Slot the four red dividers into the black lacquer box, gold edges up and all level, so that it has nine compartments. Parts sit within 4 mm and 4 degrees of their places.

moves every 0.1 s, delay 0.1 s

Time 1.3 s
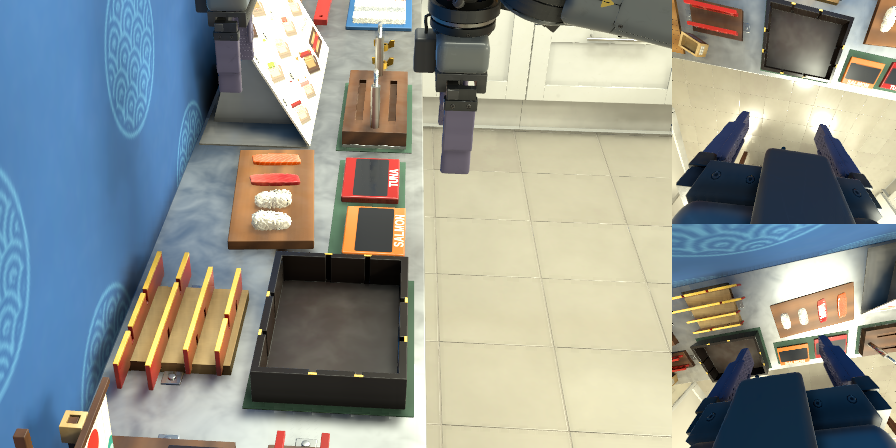C534 R471634536500600500507500600094e559582559 L535623465500600500507500600094e619586436

hold
B502503495
B506509482
B511517465
B517525450
B521530440
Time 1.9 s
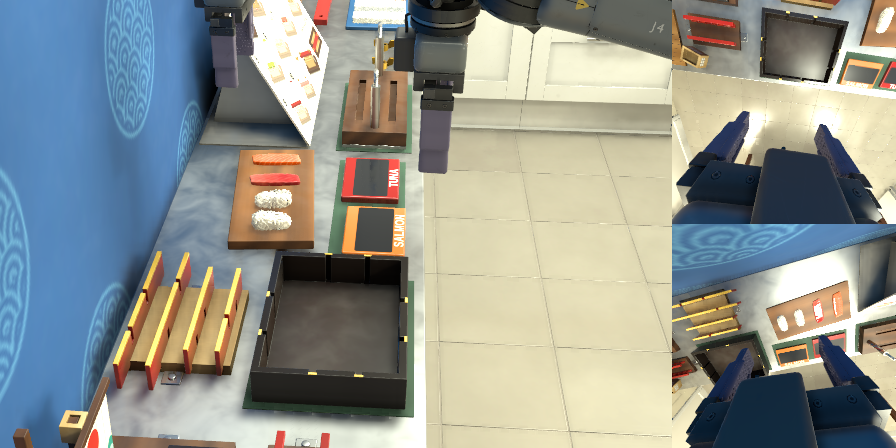C534 R470634541500600500515500599094e559582558 L528623466500600500515500599094e612586432

B522532436
B522532437
B520528443
B516523454
B510515469
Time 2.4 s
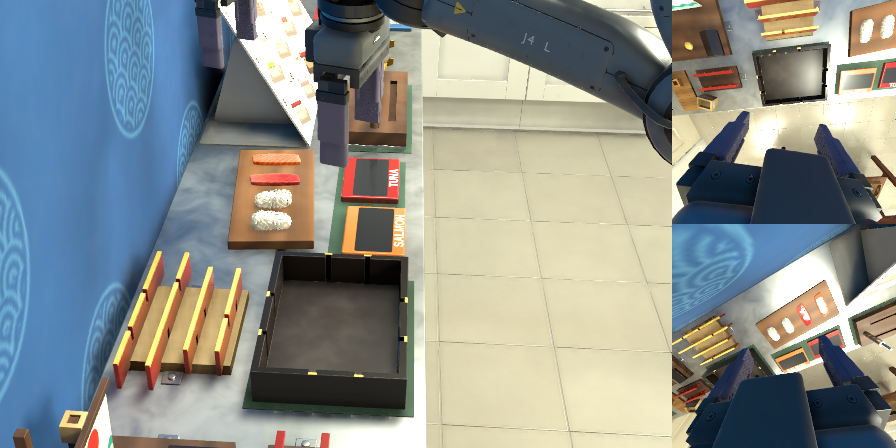C534 R467634556500600500537500593094e558582551 L506623469500600500537500593094e580586417

B505507485
hold
hold
hold
hold
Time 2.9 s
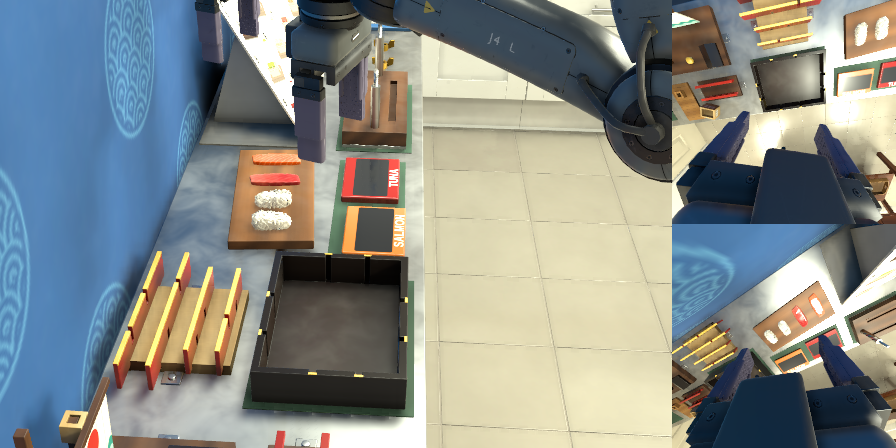C534 R468634559500600500541500591094e558582550 L503623471500600500541500591094e572586414

hold
L494502501500491501460
L487506502500481502460
L476514503501471503460
L466523504502462503500
L457535505503457504460
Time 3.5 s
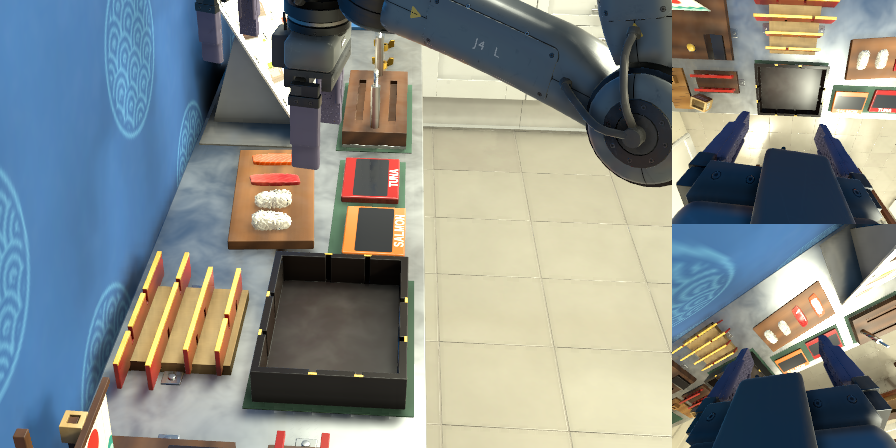C534 R468634559500600500541500591094e558582550 L497626471498600500515500599089e567587414

L452544506503456505460
L451549506504455505469
L450551506505455505500
L450553506505455505500
L451552505506456505500
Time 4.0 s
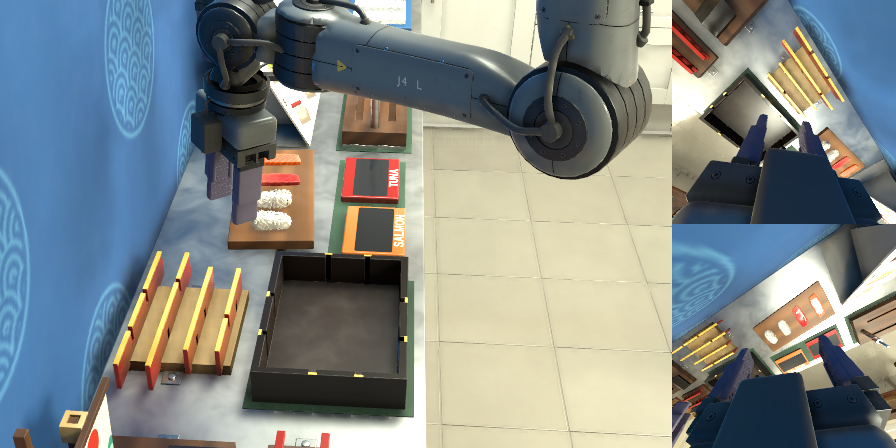C534 R467634559500600500541500591094e558582550 L471651474489599501436492576039e553592426

L454550505507458504500
L459547505506463504500
L469539505504474503500
L480529504503484502500
L489517502
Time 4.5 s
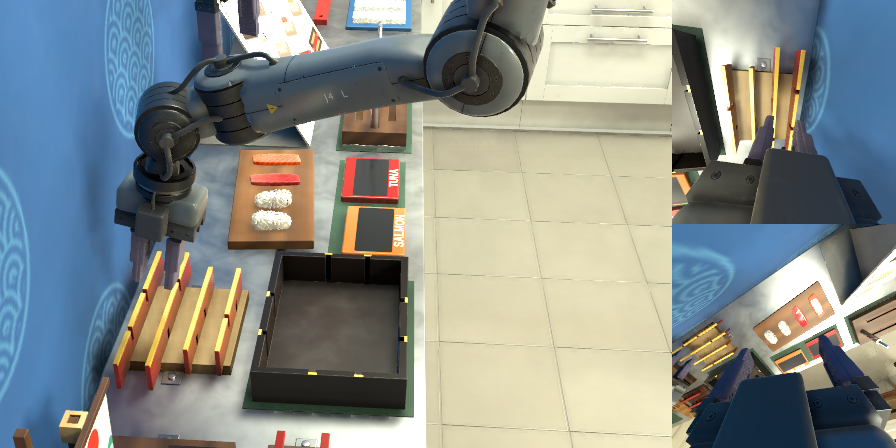C534 R467634559500600500541500591094e558582550 L448677477482598501403482514029e537589452

L496508501501498501500
hold
hold
hold
L497512500
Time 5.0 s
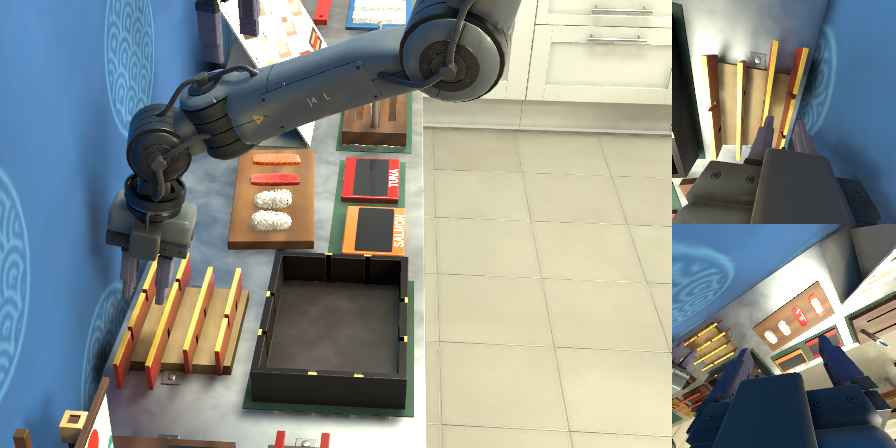C534 R468634559500600500541500591094e558582550 L445682477481598502402481506029e532588455

L495523501
L494523501
L496518500500500500471
L499511500
L500504500
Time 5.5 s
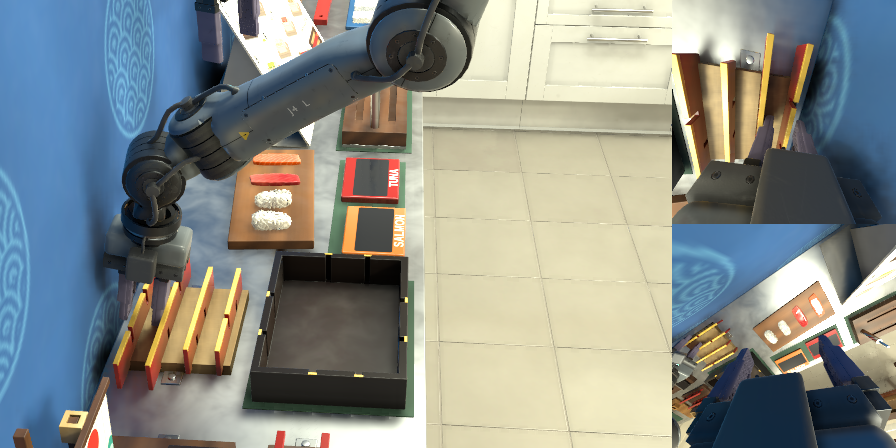C534 R467634559500600500541500591094e558582550 L443691477481598501402481507029e524586456

L500501500
hold
hold
hold
hold
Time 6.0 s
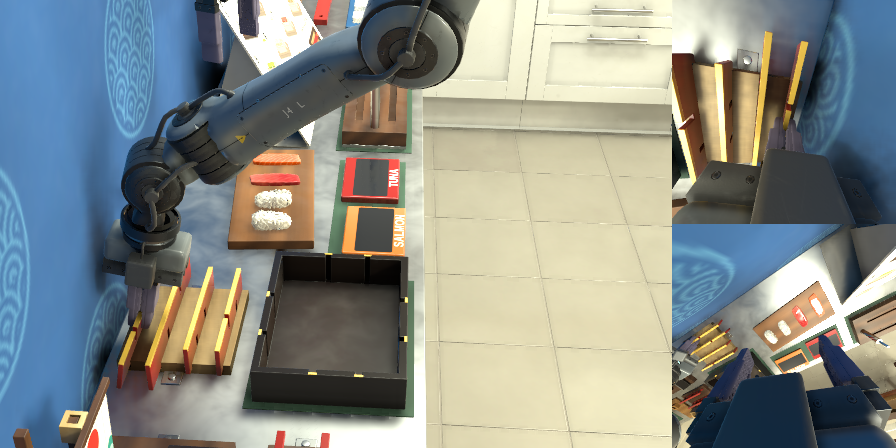C534 R467634559500600500541500591094e558582550 L442692477481598501402481507005e523585456

hold
L503488500e513505496
L506475500
L509468499
L512466499
L523474499
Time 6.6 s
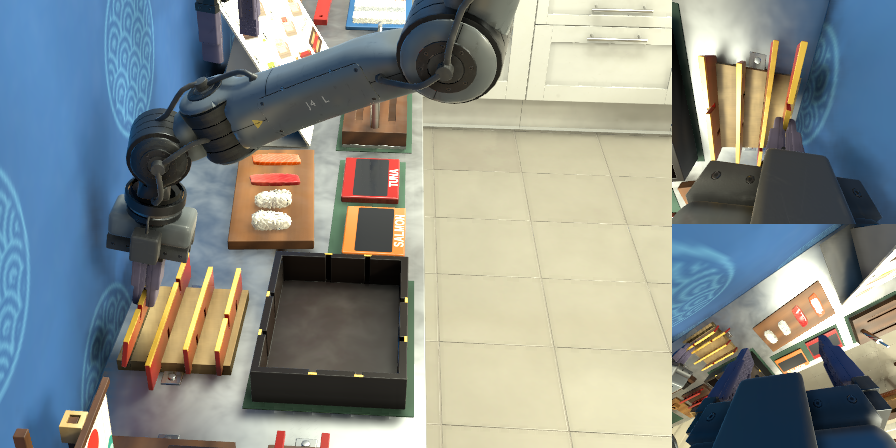C534 R467634559500600500541500591094e558582550 L446681477481598502402481507005e532588455

L537485498499501498500
L551494497499500496500
L560498496500500495500e547502485
L566501495500500495500e548499479
L567501494499500494500e544497474
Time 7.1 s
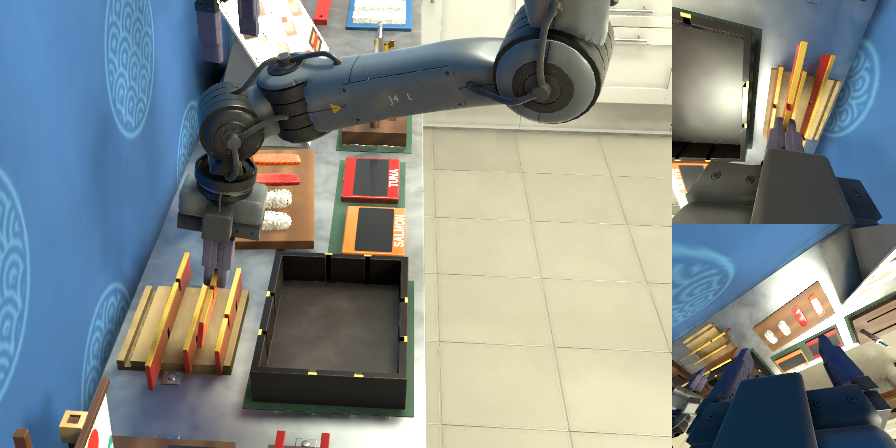C534 R467634559500600500541500591094e558582550 L471675476487599501401487507005e554591449

L566502495499500493500e542494477
L564503495500500494500e540491483
L558503496500500494500e536489486
L549503497500500495500e526491482
L531502498499500497500e515494485
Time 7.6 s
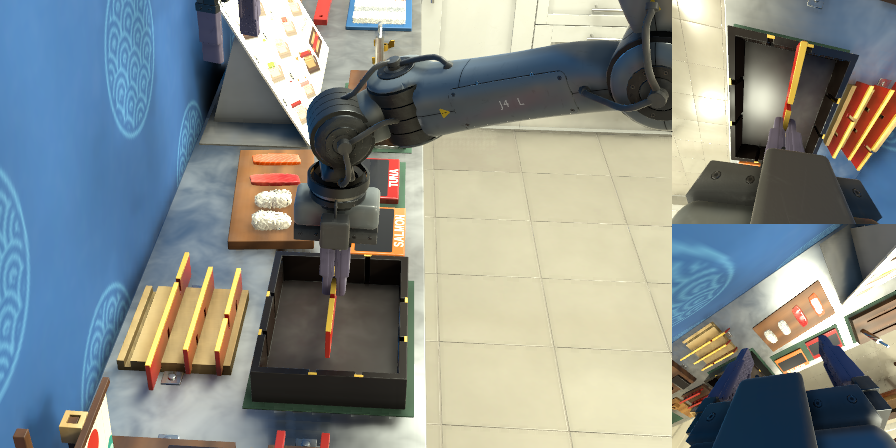C534 R468634559500600500541500591094e558582550 L506676473498600500400498507005e577587438

L516502498e507496494
L506501500500500499500e503498499
Le501500500
hold
hold
L499507500
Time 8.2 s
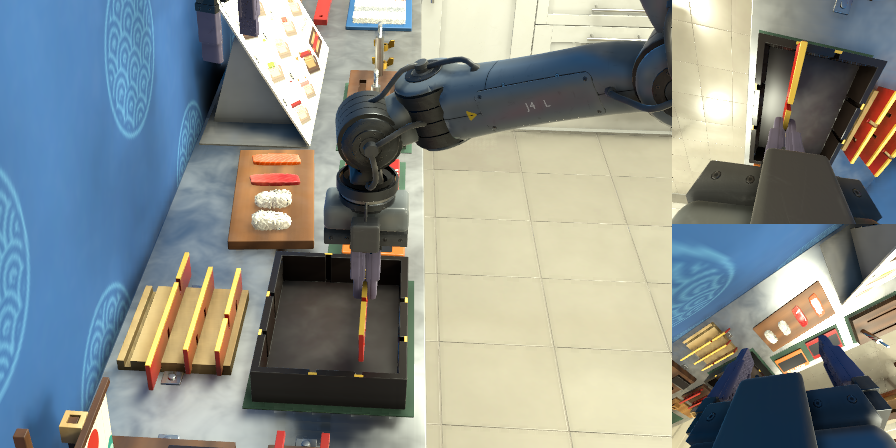C534 R467634559500600500541500591094e558582550 L513677472500600500400500507005e582585434

L499513500
L499514500e498501505
L500513500e497501500
L500515499e495502499
L500517500e495502502
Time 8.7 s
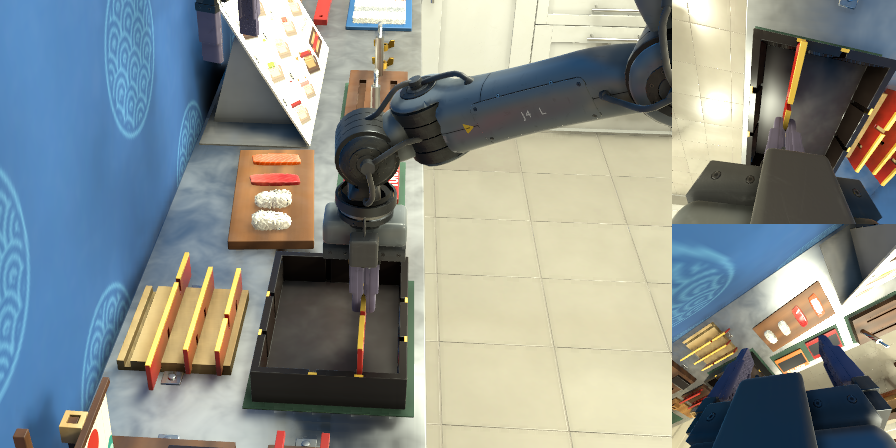C534 R467634559500600500541500591094e558582550 L513682472500600500400500507005e581585436

L500517501e495502505
L500515501
L500510499
L500505499500500500519
L500503500
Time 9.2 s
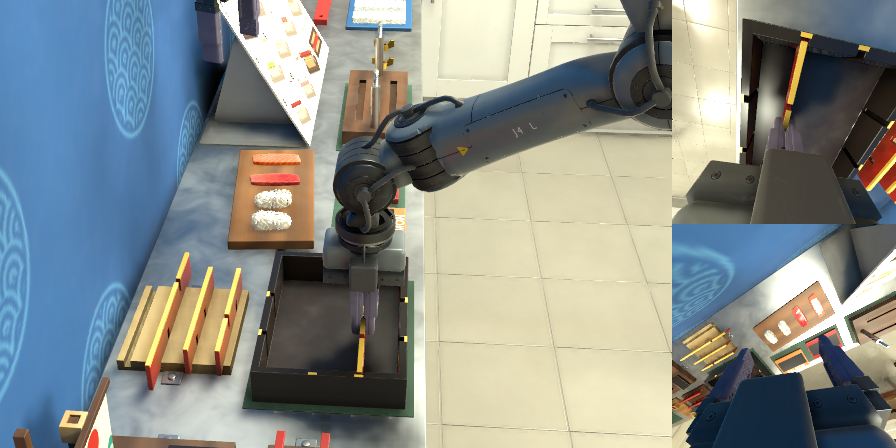C534 R467634559500600500541500591094e558582550 L513691472500600500400500507005e578586438

hold
L500501500500500500500
L500501500
hold
hold
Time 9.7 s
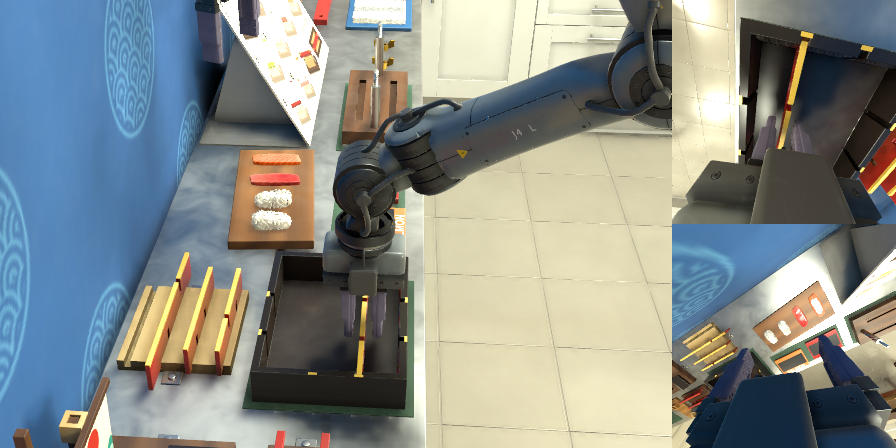C534 R467634559500600500541500591094e558582550 L512692472500600500400500507024e578586438

hold
hold
L500491500
L500482500
L499478500
